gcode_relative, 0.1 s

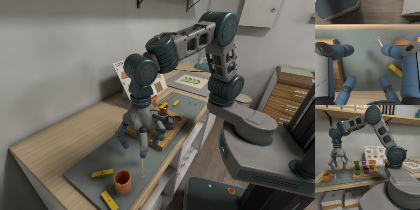R 483 212 131, 0 0 -100, 90 43 0, 80, tips 0 -49 158, 49 0 157, 0 50 157, -49 0 157. Camera 357 580 520, 17 -84 -52, -97 -23 5

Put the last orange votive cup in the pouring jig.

G91 G1 X6.3 Y22.7 Z-0.3 A0.0 B0.0 C0.0 S80.2
